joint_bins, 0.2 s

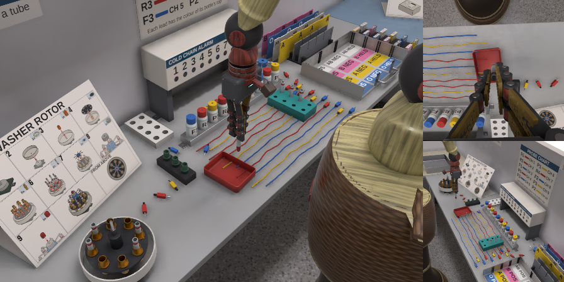R joints 5 0 41 116 -3 24 19, 412 -38 218, 0 -2 -100, 35 93 -2, 9. Torso joints 411. Base. Camera 175 729 871, 29 -70 -65, -93 -38 0

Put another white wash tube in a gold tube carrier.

101 133 125 120 128 133 156 0 128 128 128 128
